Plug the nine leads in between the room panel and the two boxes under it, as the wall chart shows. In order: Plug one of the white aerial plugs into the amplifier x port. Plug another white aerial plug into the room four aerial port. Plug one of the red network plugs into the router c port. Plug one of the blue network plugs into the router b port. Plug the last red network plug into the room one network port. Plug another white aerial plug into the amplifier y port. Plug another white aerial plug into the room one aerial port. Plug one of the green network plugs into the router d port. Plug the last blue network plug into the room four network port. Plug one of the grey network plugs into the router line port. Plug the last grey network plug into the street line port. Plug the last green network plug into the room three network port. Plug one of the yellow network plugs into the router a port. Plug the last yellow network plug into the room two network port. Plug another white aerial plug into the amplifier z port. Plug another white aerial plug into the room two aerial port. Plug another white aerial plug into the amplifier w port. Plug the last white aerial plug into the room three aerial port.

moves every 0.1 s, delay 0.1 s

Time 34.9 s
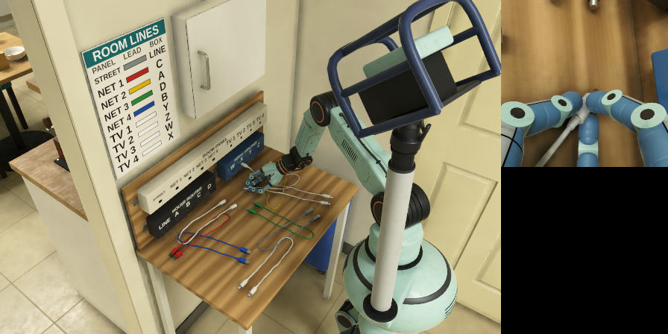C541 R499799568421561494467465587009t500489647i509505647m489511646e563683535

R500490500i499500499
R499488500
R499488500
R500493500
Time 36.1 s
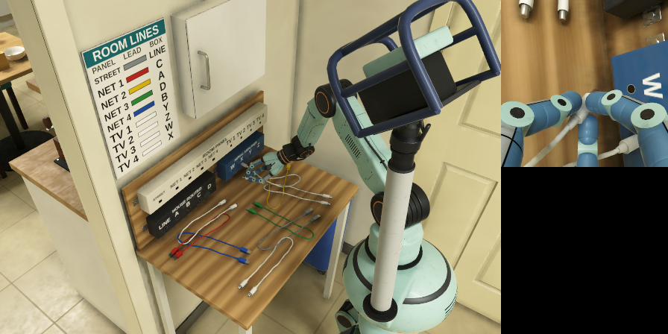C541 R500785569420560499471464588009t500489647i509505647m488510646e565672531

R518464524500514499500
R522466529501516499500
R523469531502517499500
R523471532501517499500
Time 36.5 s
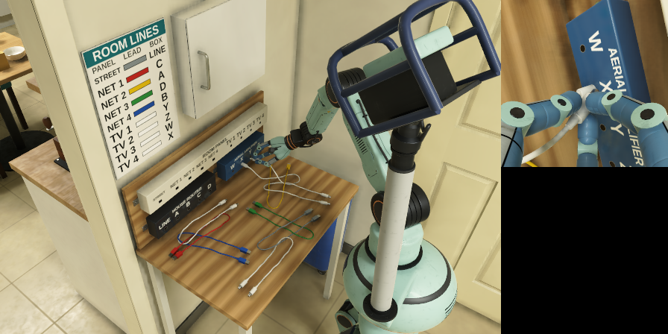C541 R510768583423561519493463593009t500489647i509505647m488510646e573658524

R523471532501517499500
R523472532501517499500
R521472533501516499500
R513477531501512499500
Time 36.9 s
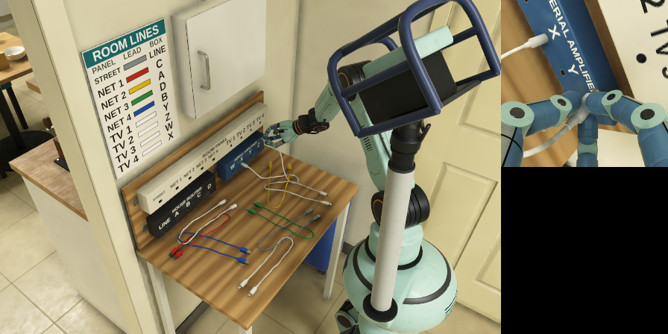C541 R519757595430562536513462592009t500489647i509505647m488510646e577652520

R504483528501509500500
R496491522501506500500
R492497516
R492499510
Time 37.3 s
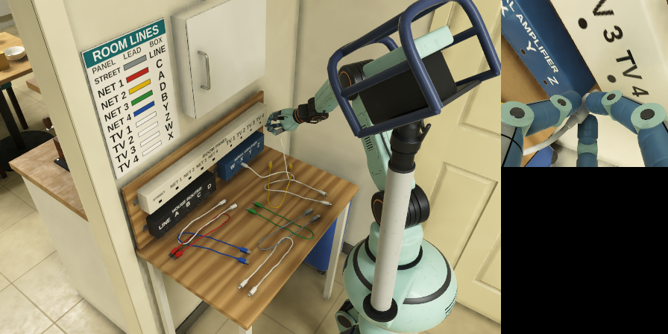C541 R520751607435562544524461589009t500488647i509505647m488510646e578650519

R494500506500501500500
hold
hold
hold
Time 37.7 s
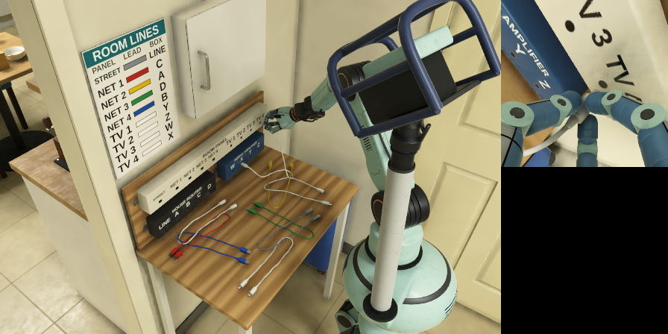C541 R518751609435562545524461589009t500488647i508505647m488510646e576652520

hold
R496498502499498498500
R494496505499497497500
R495498505499498497500
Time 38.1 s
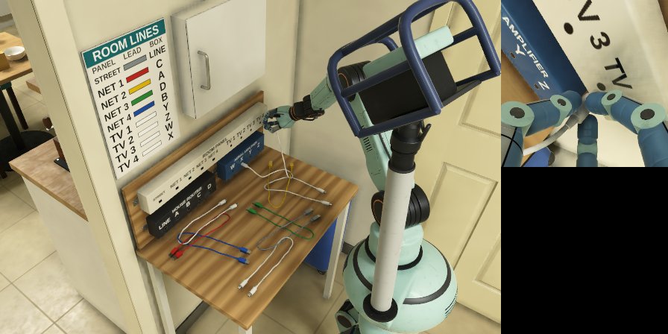C541 R517750610436563543522461589009t500488647i508505647m488510646e576652520

R496500503
R497501502
R498502502
R499502502
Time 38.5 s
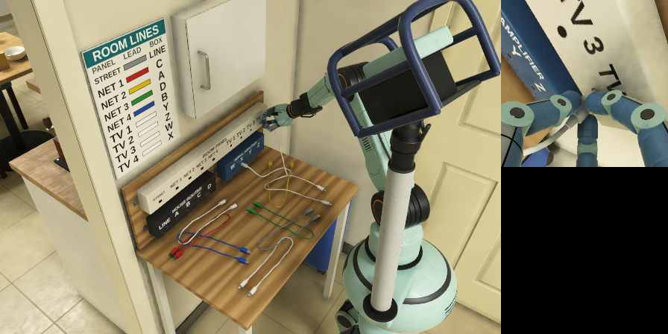C541 R515751611436565542520461590009t500488647i508505647m488510646e575654521

hold
R499500501
hold
R498500502
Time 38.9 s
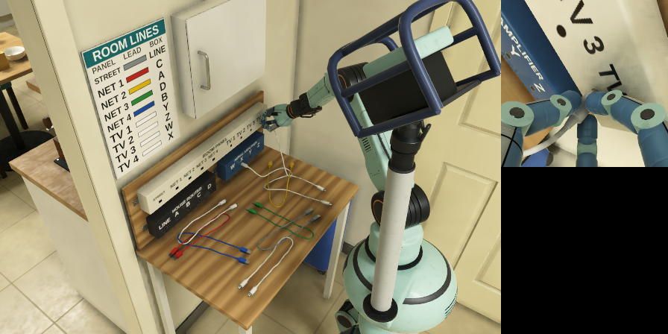C541 R515751611436565542520461590009t500488647i508505646m488510646e575654522

hold
R497500502
hold
hold
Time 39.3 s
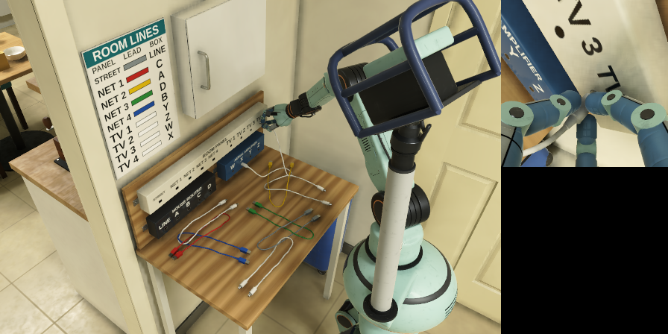C541 R515751612436565542520461590009t500488647i508505646m488509646e575654522

R498500502
hold
hold
hold
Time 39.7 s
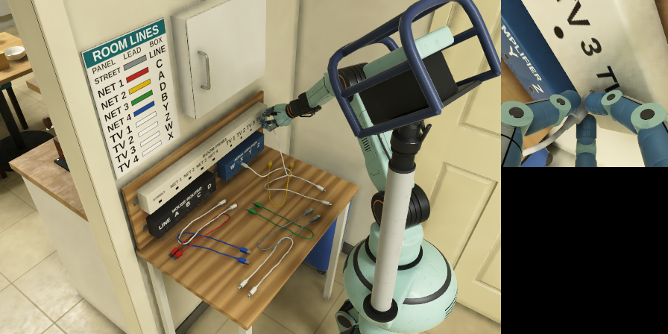C541 R515751612437565542520461590009t500488647i508505646m488509646e575654522

hold
R497500502
hold
R497501503
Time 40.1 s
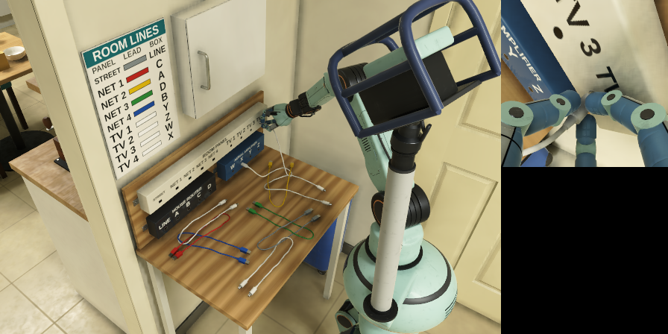C541 R514751612437565542520461590009t500488647i508505646m488509646e575654522

R497501502
hold
Ri501500500
hold
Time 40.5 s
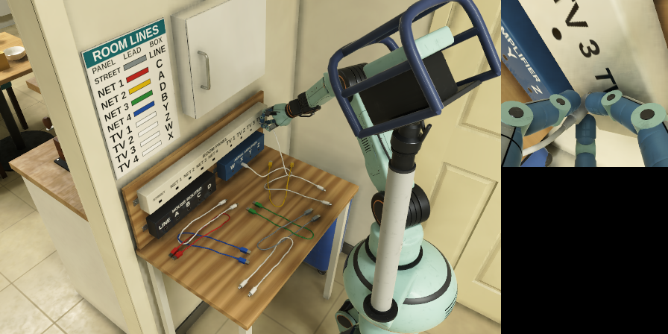C541 R514751612437565542520461590009t500487647i508505646m488508646e575655522

hold
Rt500521487i498499500m517489489
Rt500523486
Rt500522487
R498500502t500519489i497498500m515486489
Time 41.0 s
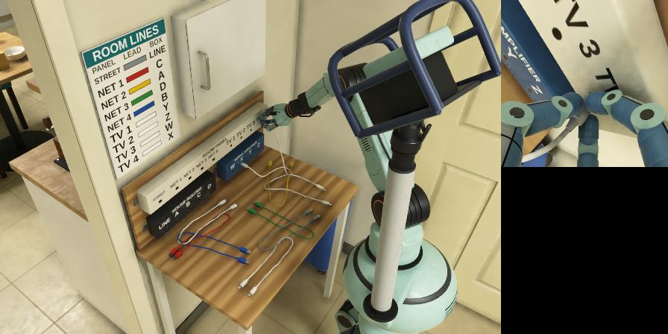C541 R514751612437565542520461590008t500491646i509505647m489511646e575655522

Ri495497499m515484489
Ri494495498
Ri493494497
hold
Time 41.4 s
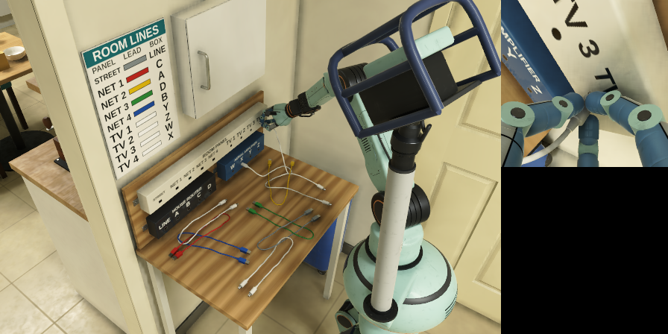C541 R514751612436565542520461590007t500490646i508505648m489511646e575655522

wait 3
R497500502
hold
R496500503
R496501503
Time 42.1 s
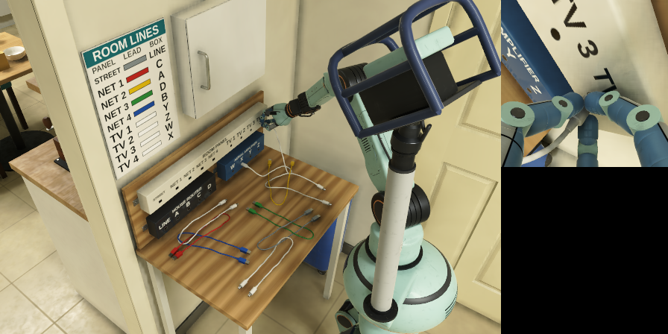C541 R514750612436565542520461590007t500490646i507504648m488510646e575655522

hold
hold
R497501502
R498501501
R498501502
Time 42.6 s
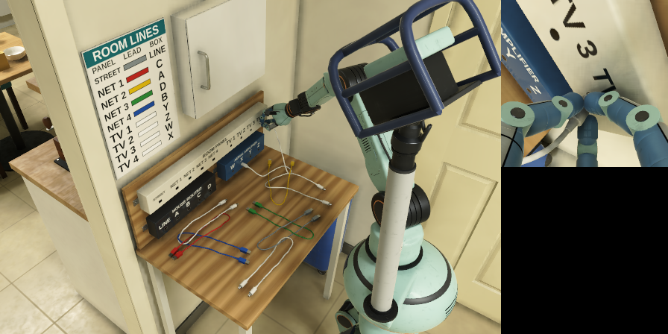C541 R514750612437565542521461590007t500490646i507504648m488510646e575655522

R497501502
R496502503
R495503503
hold
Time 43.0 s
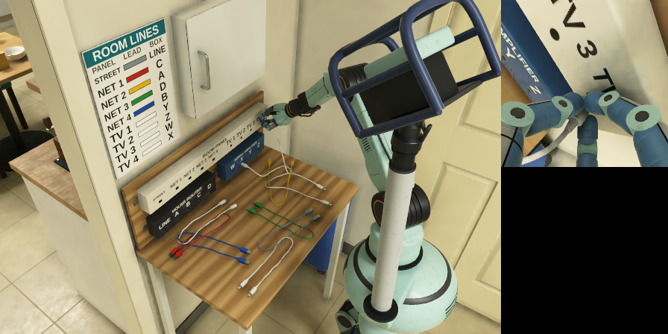C541 R514750612436565542521461590007t500490646i507504648m488510646e575655522

Ri500500498
Ri500500497
hold
Ri498499497
Rt500515492m513488492
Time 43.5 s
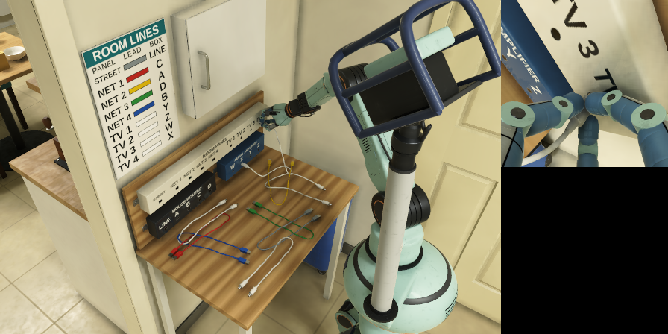C541 R514751612437565542520461590007t500491646i508505646m488511646e575655522

R498500502t500506497i499499500m505495497
R500499501t500499500i501501501m499500500
R501501499502500503500t500497500i503502501m498501500
R504503498504501505500t500495500i505503501m496502500
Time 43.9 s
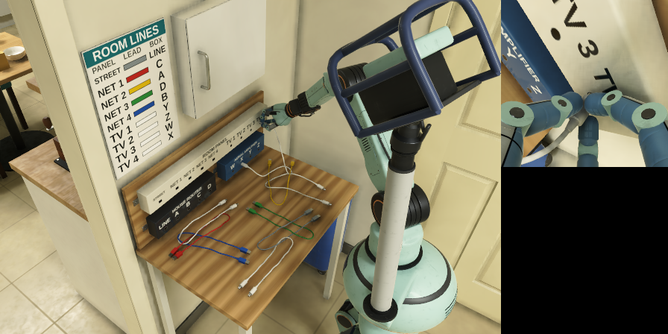C541 R514751612436564542521461590010t500489646i508505645m487512646e575654522

R506505497505503507500t500492500i508504501m494502500
R507506496505503508500t500492500m495500500
R506505497505502507500t500495500m499497500
R505504499504502505500t500499500
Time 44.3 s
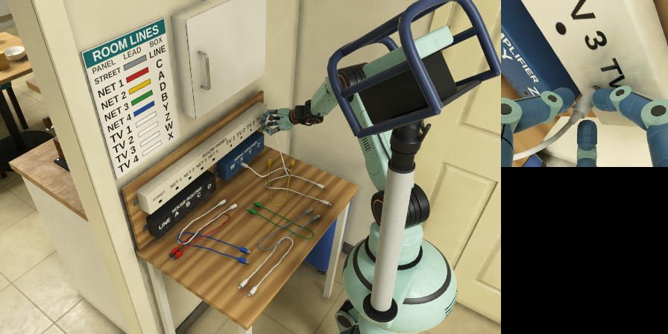C541 R516752611432554549528457586023t500481646i515509646m482513646e576655523

Ri501501500
hold
hold
R501500499500500501500t500504500i496498500m503498500
R502500498
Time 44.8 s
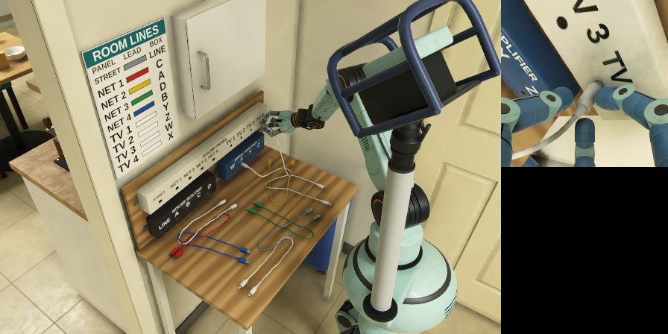C541 R517753611431551551531456585023t500481646i516510647m483510646e576655523

Rt500504500i496497500m503498500
Rt500504501i495497500m503498501
R500499500t500504501m503498501
R499498501t500504500i495497500m504498500
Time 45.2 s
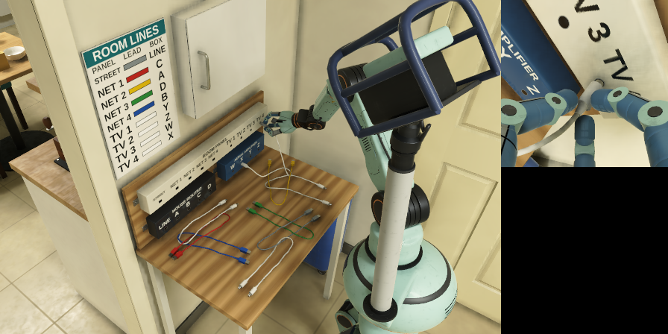C541 R518753610430550551531456585013t500486647i512507647m487508647e576655523

R498498501t500506500i495497500m505497500
R497498502t500501499i495497499m505497499
R495498503t500504498i495497497m505497497
R493499505t500507496i493496495m508496495
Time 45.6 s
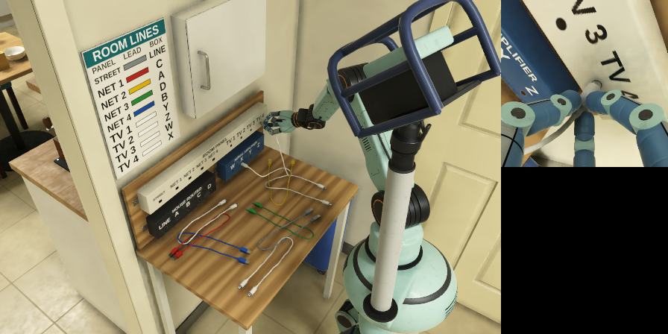C541 R517752611430550551531456585007t500487648i508504647m489506648e576655523

R492499506i494497496
R491499506i495498497m508498496
R491499507
R492498507i494497497m508497496
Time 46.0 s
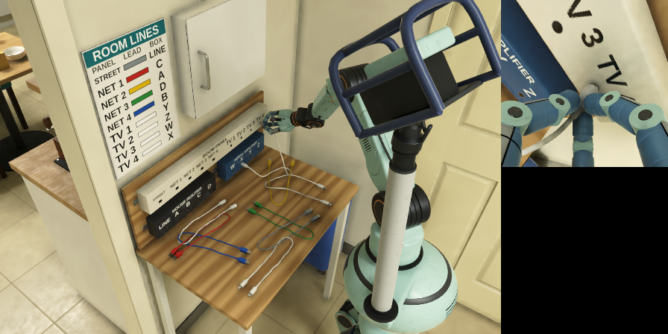C541 R516752611430551551531457585006t500487647i507504646m488505646e576655523

R493499505
R494498504
R496499503
R498501502
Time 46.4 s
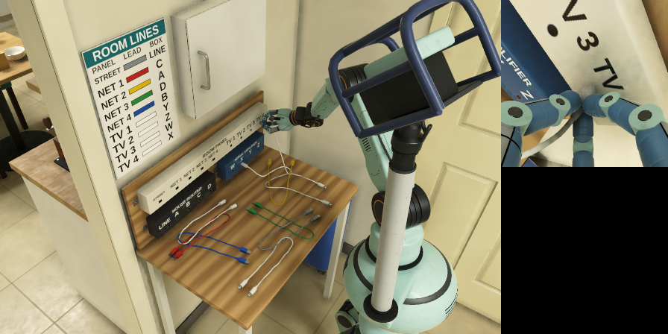C541 R516751612431551551531457585006t500488647i506504646m488505646e576655523

R500501501
R501501500
R501501500
hold
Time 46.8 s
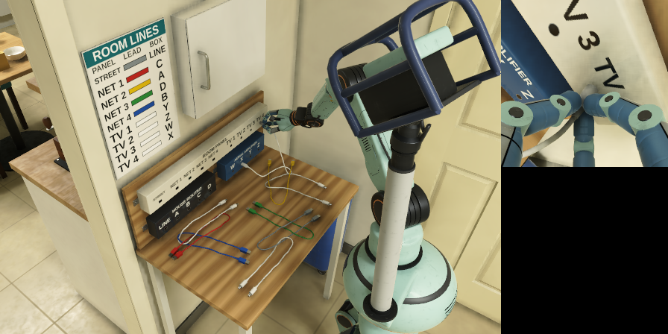C541 R516751612430550551531456585005t500488647i506504646m489506646e576655523

Ri494496496
hold
Rm506495497
hold
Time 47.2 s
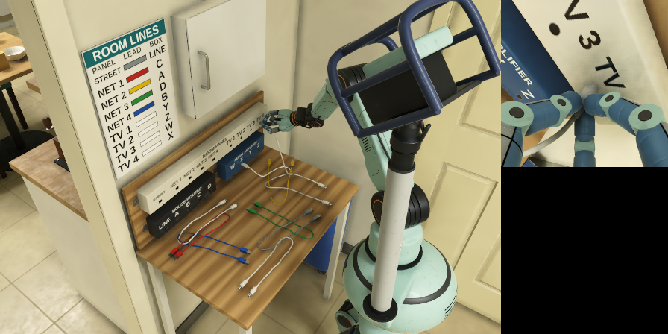C541 R516751612430550551531456585005t500489647i507504646m490506646e576655523

Rt500503498i497498498m503498498
R500500500t500501500i500500501m500501500
Rt500498500i502501500m498501500
Rt500496500i504502500m496502500
Rt500489500i512507500m490505500
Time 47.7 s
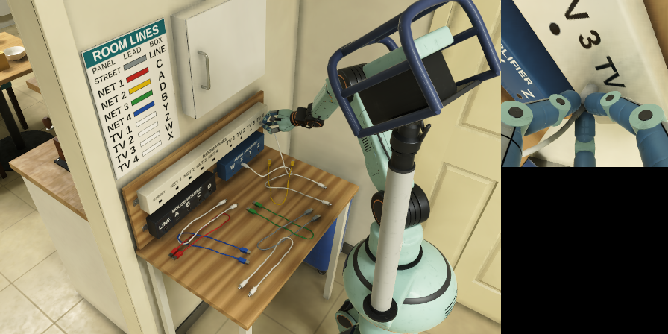C541 R516751611430550551531456585009t500487647i508505646m488507646e576655523

R499499501t500487500i514508500m489506500
R501497498t500491499i511506500m492504500
R504494495i506503500
R506492488499500499500
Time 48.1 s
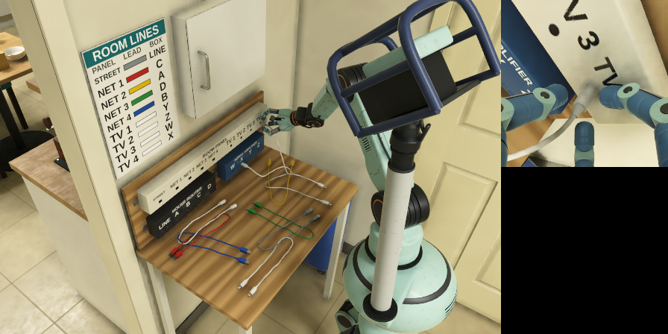C541 R516751611430550551531456585033t500475646i520512646m479512646e576655523

R505489480498499498500
R498489470496497496500
R488491460493493493500
R480494456493491489500
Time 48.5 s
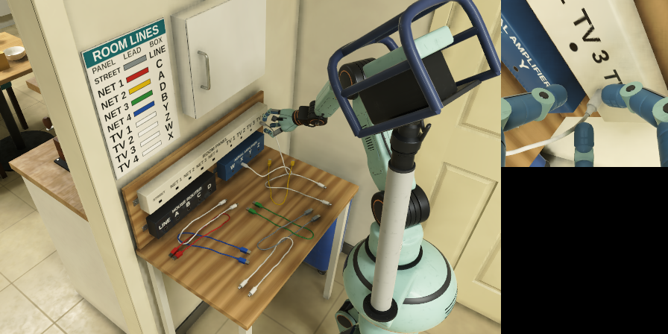C541 R516746598431557545524460588034t500475646i521512646m478512646e577646514

R475497456494490487500
R472500458495490486500
R470502459497491484500
R471503461501492484500
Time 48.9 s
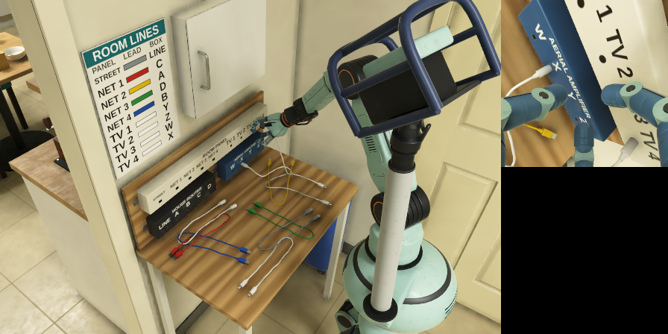C541 R506746581438571533506463593034t500475646i521512646m478512646e574641506

R471505461504492484500
R472507462507492486500
R473508464509492489500
R475509465509492492500
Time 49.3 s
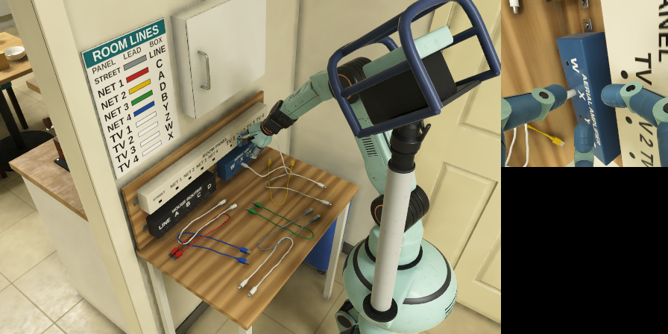C541 R494749565451581532486456589034t500475646i521512646m478512646e567639496

R476511466509492494500
R477511468509492497500
R480511472507492499500
R482510476505492501500
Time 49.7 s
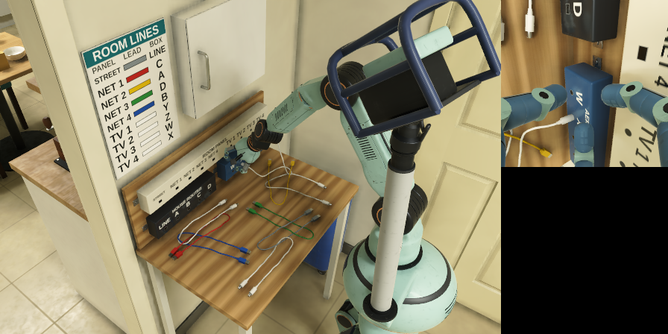C541 R484753551453580538473446580034t500475646i521512646m478512646e561639491

R483510477503492504500
R481513474502489506500
R476516467500487508500
R476519466496487508500
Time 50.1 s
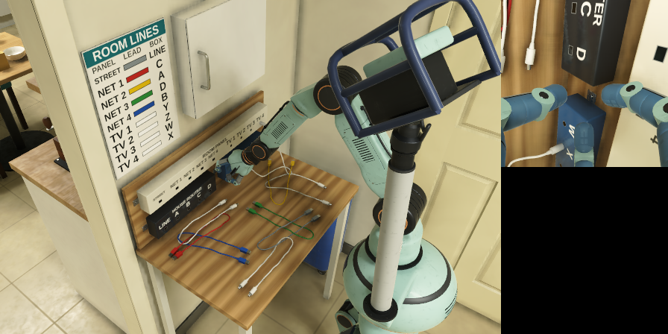C541 R476758540444575534465441572034t500475646i521512646m478512646e556641489

R476520468493486508500
R478520470490486508500
R479520472489487507500
R479520473488487505500
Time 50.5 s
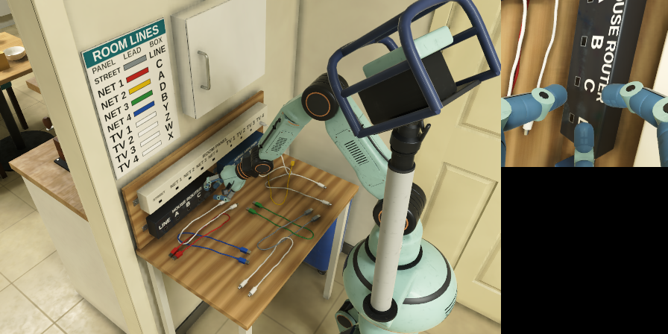C541 R465766525430570514458444571034t500475646i521512646m478512646e549647491

R479520474487487503500
R479521474487486502500
R478522474488486501500
R476523474489486500500
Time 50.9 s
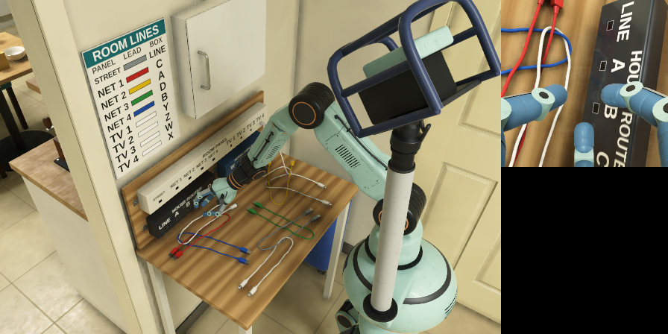C541 R456775512428568487446456571034t500475646i521512646m478512646e542657496

R474524473490486499500
R475523476493487499500
R479519481496490500500
R484515486498494500500
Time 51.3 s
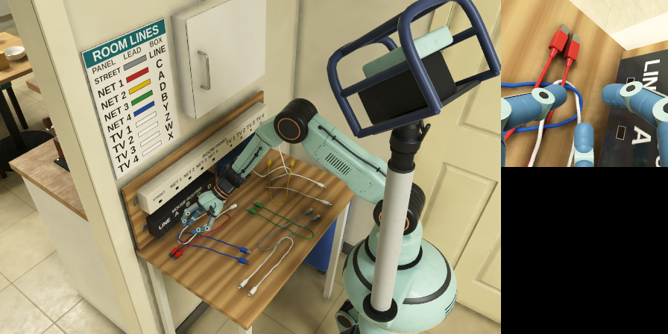C541 R445785501434566465432465564034t500475646i521512646m478512646e532671498

R488511491499497501500
R493506496
hold
hold
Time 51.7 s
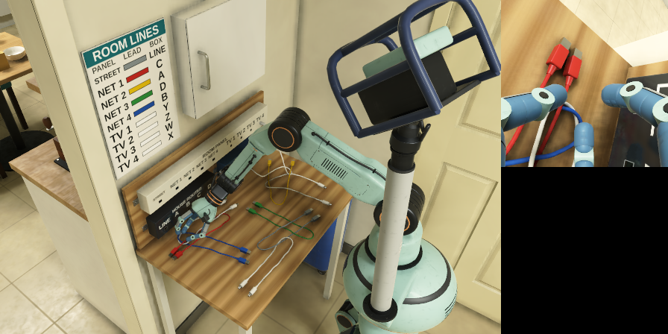C541 R441789497435565461429466562034t500475646i521512646m478512646e528678498

hold
R493502495500494500500
R486504491500489500500
R484505489500487500500
R485504490499488500500
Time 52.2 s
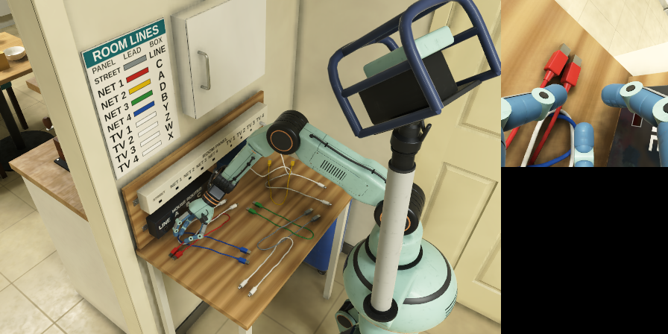C541 R438790495438565456424466555034t500475646i521512646m478512646e526682498

R484504490499488500500
R485505490500488500500
R489509493500492500500
R495512496
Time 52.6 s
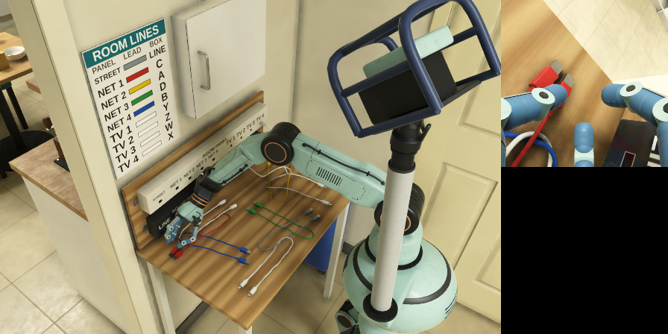C541 R432792490448565445415466540034t500475646i521512646m478512646e522692497

R498509498
R500506499t500500501
R503503497
R506502495
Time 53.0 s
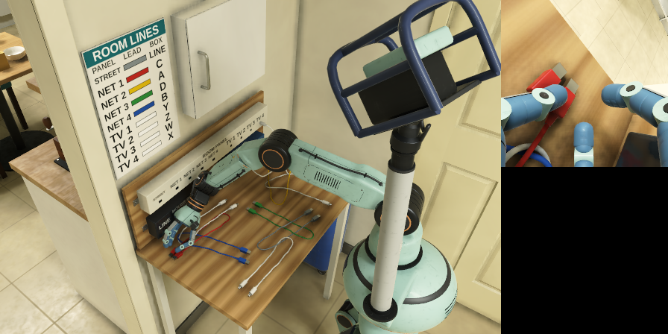C541 R430796489449565443414466539033t500476646i521512646m478512646e521697497

R506501493
R506501493t500496501
R504501496t500495501
Rt500495502
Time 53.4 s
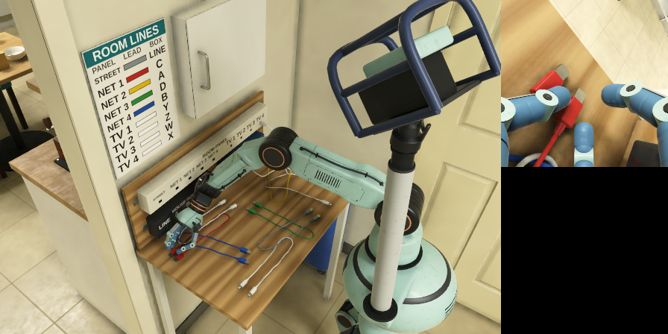C541 R433796486449565443414466539032t500478646i521512646m478512646e521694496

R498503502t500495502
R496504505t500494502
R496506504t500496501
R498505502t500501500
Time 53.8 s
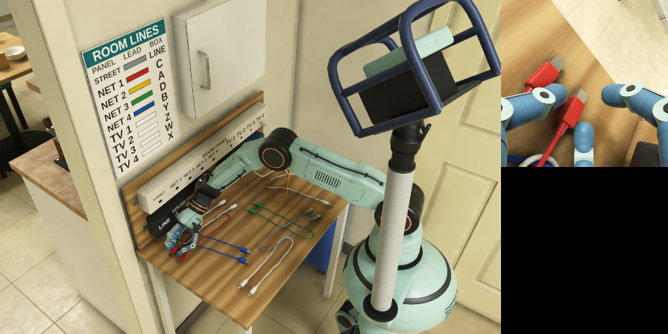C541 R432797487449565443414466539035t500473647i521512646m478512646e521696497

R499504501
R500504501
Rt500501500
Rt500501499m499500501
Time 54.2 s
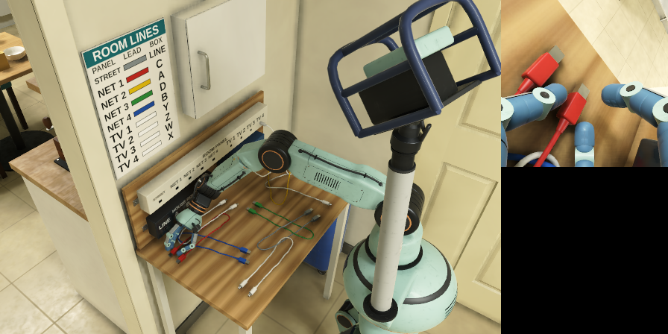C541 R432798488449565443414466539033t500475647i521512646m479512646e521698497

hold
hold
Rt500504500i496498500m502498501
Rt500503501
Rt500503501m502497501
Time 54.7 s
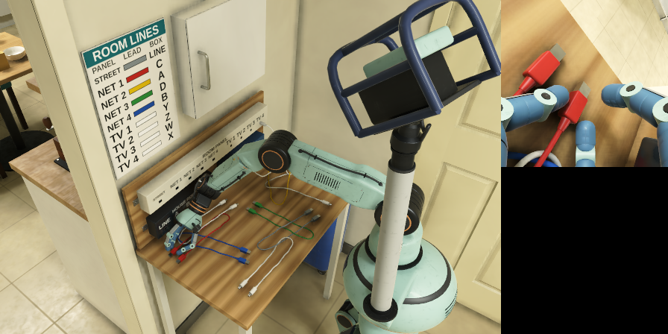C541 R432799488449565443414466539029t500478646i520512646m482512646e521698497

Rt500504500i496498500m503497500
Rt500504500i496498500m503496500
Rt500505500i496498500m504497500
Rt500504500i496497500m503497500
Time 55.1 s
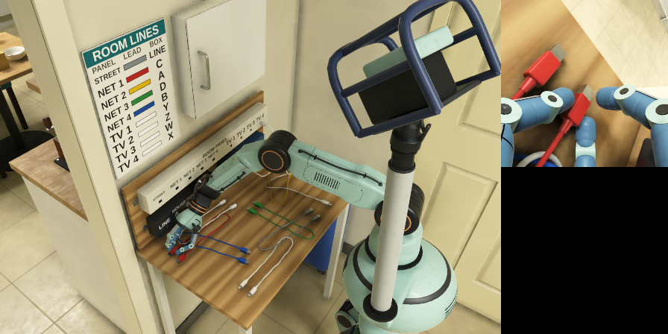C541 R432799488449565443414466539019t500483646i516509646m486509646e521698497

Rt500499500i496497500m499499500
Ri496497500
Ri496498500
Ri496498500
